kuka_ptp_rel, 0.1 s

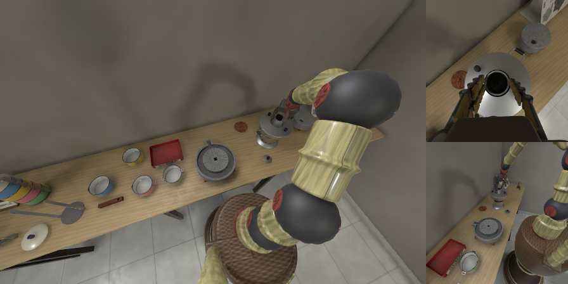R joints 31 6 34 91 0 24 0, 595 -338 267, 36 -21 -91, -52 -85 0, 62. Torso joints 245. Head -9 57. Camera 47 177 943, 53 -8 -84, -15 -99 0

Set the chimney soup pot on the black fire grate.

PTP_REL {A1 -0.02, A2 0.24, A3 0.04, A4 -0.12, A5 0.00, A6 -0.06, A7 0.02}
GRIP(47.0)
